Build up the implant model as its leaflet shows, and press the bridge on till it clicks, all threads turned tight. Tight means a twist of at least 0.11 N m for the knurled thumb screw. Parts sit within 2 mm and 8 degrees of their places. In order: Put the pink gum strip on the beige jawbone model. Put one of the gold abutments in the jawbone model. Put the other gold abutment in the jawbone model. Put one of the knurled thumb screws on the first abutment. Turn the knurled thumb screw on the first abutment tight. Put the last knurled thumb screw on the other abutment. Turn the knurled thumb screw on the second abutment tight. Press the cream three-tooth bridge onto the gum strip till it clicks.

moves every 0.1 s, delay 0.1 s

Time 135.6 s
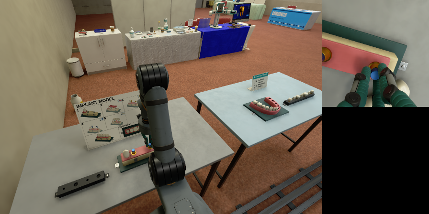C540 R484680381500600500514500599016e493556350

hold
hold
R501498499500499500540
R505490497500491500540
R511483493500481500540
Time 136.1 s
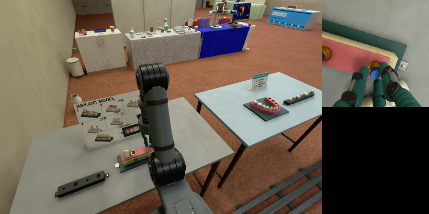C540 R484679380500600500511500599026e493556350

R519489487500468500540
R525501482500457500540
R527507481499452500538
R526508482499453500500
R520506486500465501500
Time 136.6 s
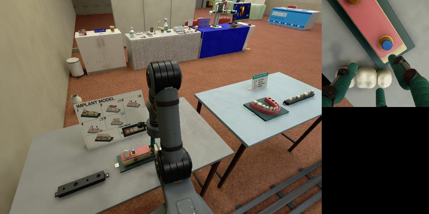C540 R498677371500600500435500576072e504551344

R512504491500478500500
R508503494499484500500
R508504494499486500500
R509504495500486500500e511501502
R509503494500485500500e515502501
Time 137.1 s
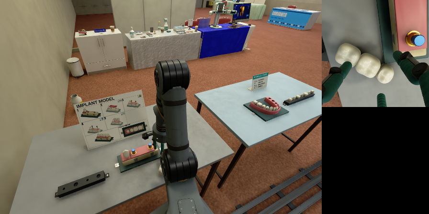C540 R503679368500600500414500552083e508551345

R511507493500482500500e516504502
R513514491500478500500e516509506
R511513492499481500500e511509507
R505506496499490501500e506504503
R500501499500498501500
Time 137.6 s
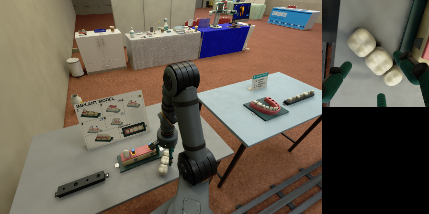C540 R508684364501600500402501520083e514554347

hold
R500500500
hold
R500509500
R499524500e494518520
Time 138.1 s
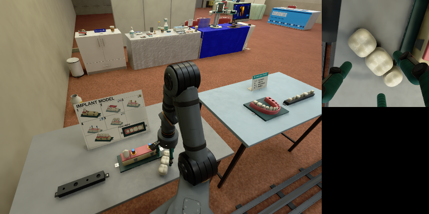C540 R508685364500600500402500520083e515554347

R499531500e492525522
R501529500
R500519500
R499508500
R500501500
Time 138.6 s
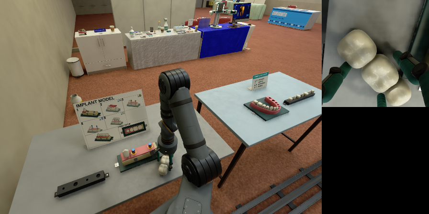C540 R508697363500600500402500520083e511565358

hold
R500500500500500500472
hold
hold
hold
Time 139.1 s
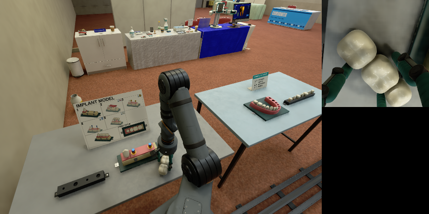C540 R508697364500600500402500520069e511565358

hold
hold
hold
hold
hold
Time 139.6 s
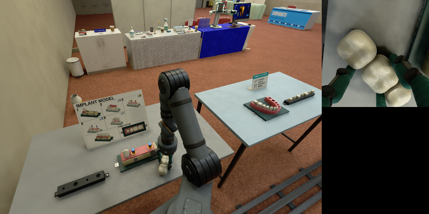C540 R508697364500600500402500520066e511565358

hold
R499484501500499500500
R498468502500496500500e516475469
R492458503500486500500e519473459
R486455506500475500500e518478460
R478462510499465500500e509486473
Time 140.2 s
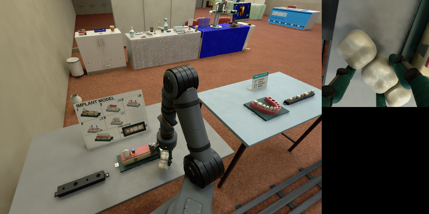C540 R506686365500600500400500510066e516556347

R474472513499458501500
R472481514500454501500
R472487513500454501500
R472491513500455500500
R472493514500454500500
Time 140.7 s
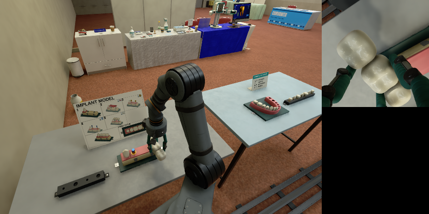C540 R493671371500600500423500436066e515553339

R472494514500454501500
R473495513500455501500
R473496512500454501500
R473498512500455501500
R478503511500463500500
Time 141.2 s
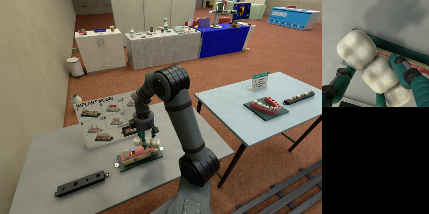C540 R478668378500600500501500400066e506556344

R484507508501473500500
R491506504501485501500
hold
hold
hold
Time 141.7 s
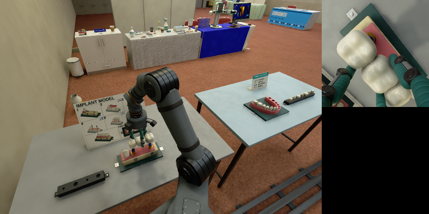C540 R470670381500600500543500410066e500559347

R502506493
R503513487
R502517490
R501517496
R501513500
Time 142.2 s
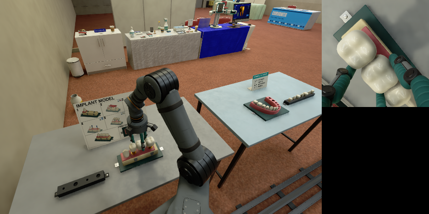C540 R471675378500600501542501409066e499560347

R501508500
R501505500
R501505501
R501506501
R501508501
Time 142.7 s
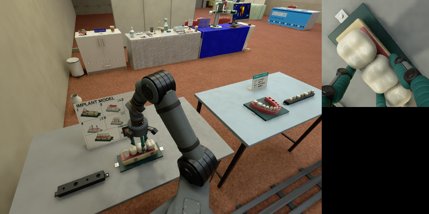C540 R471680378500600501542501409066e497563349

R501510501
R501513501
hold
hold
R501509501
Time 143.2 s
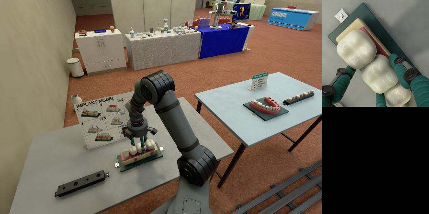C540 R470680379500600501542501409066e497563350

R501505501
R500501501
R500498500
R500497500
hold
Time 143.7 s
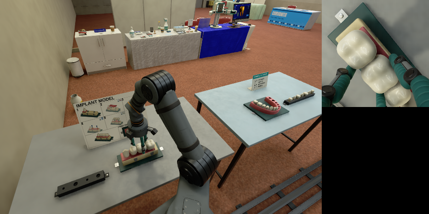C540 R471680377500600501542501409066e498562348

hold
R500499500500500500500
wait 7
R500500500500500500518
hold
hold
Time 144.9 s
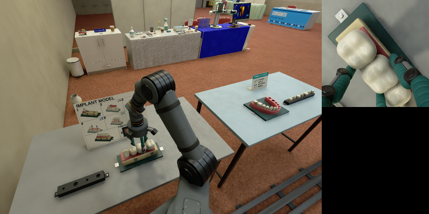C540 R471680378500600501542501409067e497562348

hold
hold
hold
R500496500
R500482500
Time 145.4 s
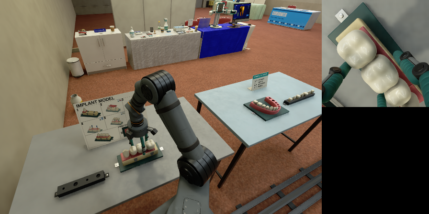C540 R471680377500600501542501409084e498562348

R501467498499500500540
R505459489499500500540
R508457480500500499540
R511458473500500499540
R512461471
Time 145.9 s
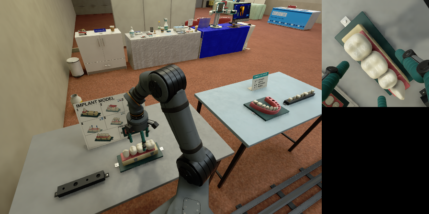C540 R473663373500600501542501409096e505553339

R511467474
R508476480
R504488489
hold
hold
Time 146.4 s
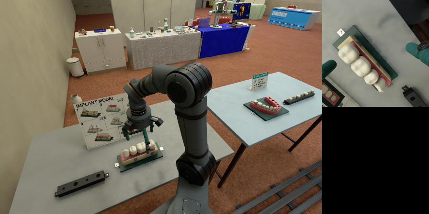C540 R478647362500600501542501409128e516546326

hold
hold
hold
hold
hold
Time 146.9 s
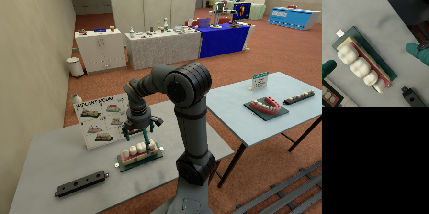C540 R478647361500600501542500409128e516547326

hold
hold
hold
hold
